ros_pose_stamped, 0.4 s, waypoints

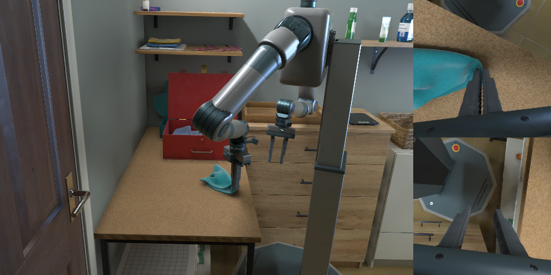R 128 -30 868, 6 19 -98, 95 30 11, 44. L 246 228 829, 0 0 -100, -82 57 0, 4. Base. Camera -140 1570 1548, 34 -88 -34, -93 -37 2
right_pose: {position: {x: 0.1283, y: -0.0296, z: 0.8680}, orientation: {x: -0.584, y: -0.806, z: -0.094, w: 0.033}}
right_gripper: {position: 0.0438}
left_pose: {position: {x: 0.2457, y: 0.2278, z: 0.8287}, orientation: {x: -0.464, y: 0.886, z: -0.001, w: 0.000}}
left_gripper: {position: 0.0042}
base: {forward: 0.0000, left: 0.0000, turn_left: 0.000}

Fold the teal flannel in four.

right_pose: {position: {x: 0.1284, y: -0.0293, z: 0.8685}, orientation: {x: -0.583, y: -0.806, z: -0.093, w: 0.036}}
left_pose: {position: {x: 0.2578, y: 0.2111, z: 0.8287}, orientation: {x: -0.465, y: 0.886, z: -0.002, w: 0.000}}
left_gripper: {position: 0.0000}
base: {forward: -0.0066, left: 0.0095, turn_left: 0.013}
